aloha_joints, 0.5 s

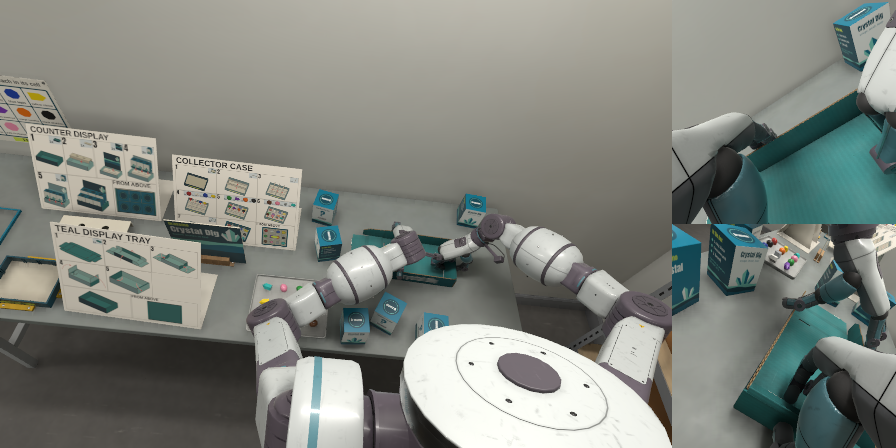R joints 73 47 -88 79 105 -57 -66, 660 -247 24, -6 -13 -99, 5 99 -13, 14, tips 25 34 133, 26 81 137, 9 55 80. L joints 47 16 -59 92 9 -78 59, 695 -66 41, 2 -1 -100, -100 -1 -2, 119, tips 18 45 129, 32 -153 142, 6 -152 150. Torso joints 560. Base. Camera -90 224 1269, 58 -4 -81, 6 -99 9
[0.824, 0.278, -1.023, 1.598, 0.153, -1.358, 1.021, 1.00, 0.018, 0.045, 0.129, 0.032, -0.153, 0.142, 0.006, -0.152, 0.150, 1.274, 0.817, -1.541, 1.373, 1.837, -0.993, -1.147, 0.12, 0.025, 0.034, 0.133, 0.026, 0.081, 0.137, 0.009, 0.055, 0.080, 0.560, 0.000, 0.000, 0.000]

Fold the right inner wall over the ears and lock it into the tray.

[0.817, 0.275, -1.032, 1.587, 0.129, -1.346, 1.034, 1.00, 0.022, 0.041, 0.134, 0.032, -0.148, 0.145, 0.006, -0.152, 0.150, 1.254, 0.812, -1.510, 1.364, 1.883, -0.988, -1.185, 0.17, 0.025, 0.028, 0.134, 0.026, 0.085, 0.137, 0.009, 0.055, 0.082, 0.559, 0.000, 0.000, 0.000]
